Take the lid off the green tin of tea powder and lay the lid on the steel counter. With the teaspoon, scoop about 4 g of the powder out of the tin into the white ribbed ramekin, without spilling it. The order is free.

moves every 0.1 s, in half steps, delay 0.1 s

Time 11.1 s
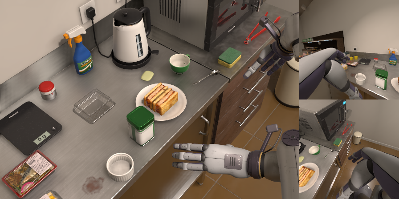C548 R578692453448585500560536572106t516488636i528615637m505616638r482616634 L527695381458573554590541514105t517512636i528385637m505384638r482384634

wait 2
Rr501490502
Rr504459498
Rr506431479
Rr505431459
Rr503458464
Rr501482473
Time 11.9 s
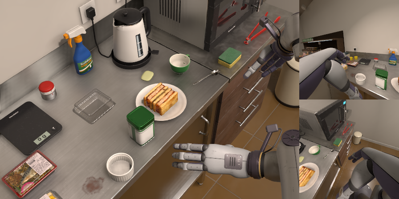C548 R578692453448585500560536572106t516488636i528615637m506616638r489541608 L527695381458573554590541514105t517512636i528385637m506384638r482384634

Rr500494486
Li500501500r500501500
R487502498500494500500t500505501i500495501m500495500 L494508510504498500500t500495501i500505501m500505500r500505500
R467506498500486500500 L487522526512494500500i499506501
R445510496499476498500m500495500 L480538543521490500500m500505500r500505500
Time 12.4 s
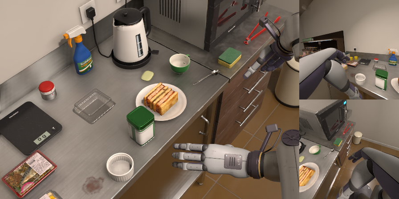C548 R576692453448585499557536573106t517490636i528612638m505613638r489531588 L526696382457571556590541517105t517510636i528388638m506387638r483387634

R432512492499468498500t500512502i500495501m500495500r500499498 L473548556527486499500t500493501i500503500m500501500
R423514492500464500500t500501500i500500499m500499500r500499500 L468556563531484499500t500481502i499509501m500505500
R421514493500464500500t500498500r500500501 L469556565531484499500t500494501i500503500m500502500
R421516493503464501500i500502499 L469556565531484499500t500505499i500498500m500501500
R424518494504464503500i500501500 L469556565531482499500
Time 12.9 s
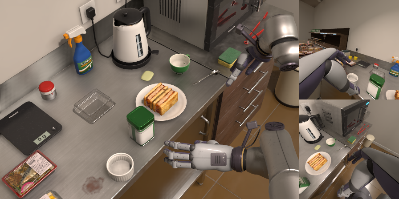C548 R557696450453586483533536587099t516494637i528609638m505610638r489530588 L518710399450556566587533538085t517496638i527396639m505392638r483390634

R424520494504464503500 L467556566532482501500
R425520496504464503500 L467554566532484501500
R426520495505464502500 L469556565531484499500
R427522496506464503500 L470558566531484499500
R427524496507466505500 L469554565531484499500
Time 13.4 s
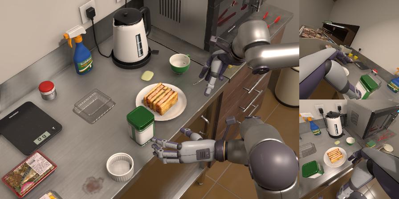C548 R536702448460587471501532595101t516492637i528610638m506610638r489531589 L509725417439536571579518559097t517505637i528392638m505391638r483390634

R428526498509466504500 L470554566530484500500
R431528499509466504500 L473550558527486499500
R430528502510466506500 L477542549522490499500
R432528501512466505500 L487526530516494500500
R435530501513466507500 L495510512
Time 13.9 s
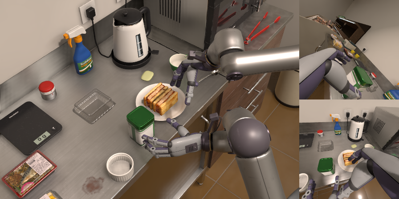C548 R517709447468588466468523592101t516492637i528610638m506610638r489531589 L501737432430518569571501571097t517505637i528392638m505391638r483390634

R435532501515468506500
R437532505515468506500
R438534507515468507500
R440536508516470509500
R446532505515474507500
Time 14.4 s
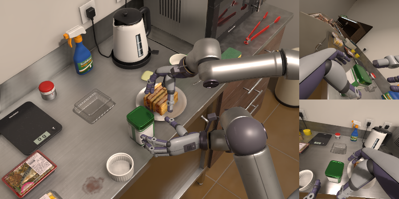C548 R500719448474591470440509579101t517492637i528610638m505610638r489531589 L501738433430517569570500571097t517505637i528392638m506391638r483390634

R455528506513478507500
R471518505507486505500
hold
R499500498501500502500
hold
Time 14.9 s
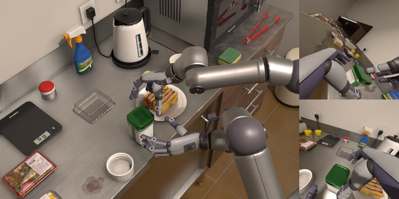C548 R492724449474593473429500570101t517492637i528610638m506610638r489531589 L501738433430517569570500571097t517505637i528392638m505391638r483390634

R500500500
hold
R497504499 L494504506
R494510494 L484508513500502500500
R490518490500502500500 L472516520500504500500
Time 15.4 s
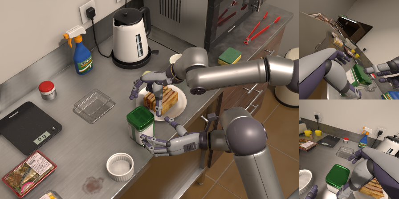C548 R491725449473593473429500570101t517492637i528610638m505610638r489531589 L500738434430517570571500571097t517505637i528392638m505391638r483390634

R486522487 L466520525500506500500
R486524487500502500500 L463520527
R487524489500502500500 L465518528499504498500
R491524491 L470512523
R494522494 L477508520500502500500
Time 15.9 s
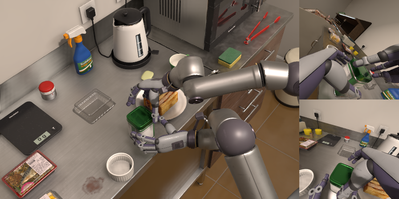C548 R488731446473593474430500572101t517492637i528610638m506610638r489531589 L490743441433518572573500568097t517505637i528392638m505391638r483390634

R496518497500502500500 L482506517
R498516501 L487504514
R500510500 L493500508
L497500504
hold
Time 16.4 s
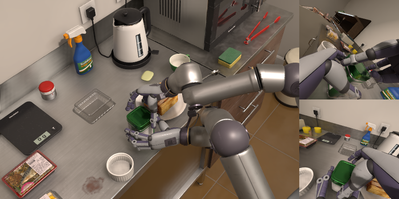C548 R487735445473593474431500572101t517492637i528610638m505610638r489531589 L487744445433518573574500568097t517505637i528392638m506391638r483390634

Ri500499500 Lt500499500i500499500
Rt500505500i499493500m500494500 Lt500494500i500505500m500506500r501506500
Rt500511500i499488500m500488500 Lt500488500i499510500m500512500r501512500
Rt500511500i499488500m500488500 Lt500489500m500512500r501512500
Rt500509499i499489500m500488500 Lt500489500i499509499m500512500r501512500
Rt500497500i499489500m500488500 Lt500489500i499509500m500511500r501511500
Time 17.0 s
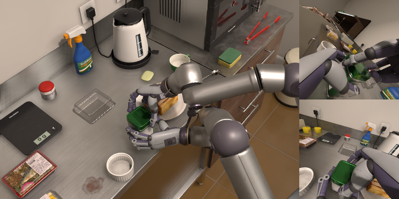C548 R487735445473593474431500572080t517502637i527598638m505598638r489531589 L487744445434518573574500568076t517494637i527401639m506403638r484402634

Rt500509500i500496500m500496499r500500498 Lt500501500i499510500m500505500r500505500
Rt501529499i499489500m500490498r500499495 Lt500490500i500502500m500502499r500501500
Rt503549494i499482499m500483496 Lt501471497i499510500m500506499r500503500
Rt504549492i498479498m500479495r500499495 Lt503453491i499519498m500511498r500505499
Rt504549491i498475497m500476494r500499495 Lt503453489i498523497m500514497r500507499
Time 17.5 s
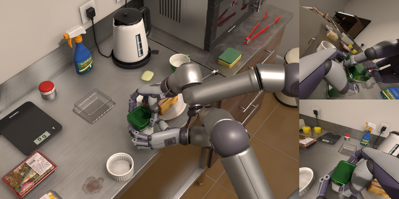C548 R487735445473593474431500572075t516504637i527596638m506596638r489530584 L487744445434518573574500568068t517491637i526407638m506406638r484406634

Rr500499495 Lt503452488i498526496m500517497
Rr500499495
Rr500499495
Rr500499495 L499500498500500500500
Rr500499495
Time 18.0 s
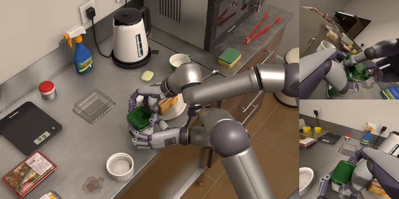C548 R487735445473593474431500572075t517504637i527596638m506596638r489528576 L487744445434518573574500567067t517490637i526407638m506406638r484406634

Rr500500495
hold
hold
R501500502
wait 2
R501496502
R501492502
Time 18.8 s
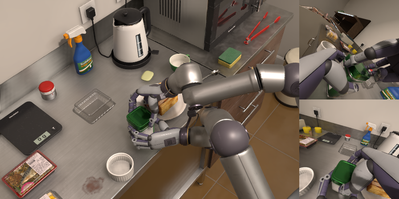C548 R487735445473593474431500572075t517504637i527596638m505596638r489528571 L487744445434518573574500567067t517490637i526407638m505407638r484406634

R501488502 L500502500
R500482500
R500476500
R501470502
R501462502
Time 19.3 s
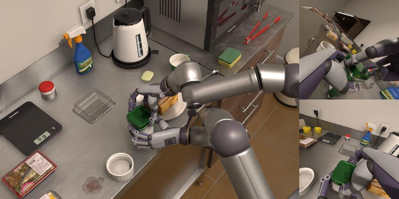C548 R487731445473593474431500572075t516504637i527596638m506596638r489528571 L487744445434517573574500567067t518490637i526407638m505407638r484407633

R500468500
R500468500
R500472500
R499484498
hold
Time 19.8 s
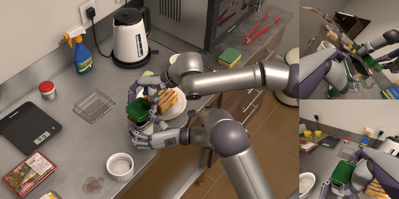C548 R487724445473593474431500572075t516504637i527596638m505596638r489528571 L487744445433517573574500568067t518490637i526407638m505407638r484407633

hold
hold
R518498515 L500498500500504500500
R535498531 L500496500500508500500
R550496546 L498494501502518499500
R561500553500498500500 L497494499502526499500
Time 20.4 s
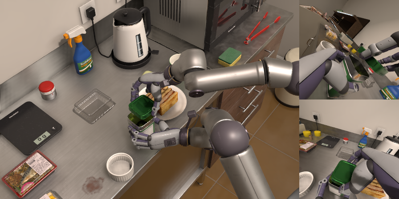C548 R492723450473593474431500572075t517504637i527596638m505596638r489528571 L487744445437518576577500564067t517490637i526407638m506407638r484407634

R571502559500496500500 L499496498500528500500
R572508561499496498500 L500498500500528500500
R575514562499494498500 L498498501500526500500
R580520563500492500500 L497498499500526500500
R581522565500490500500 L500502500500520500500
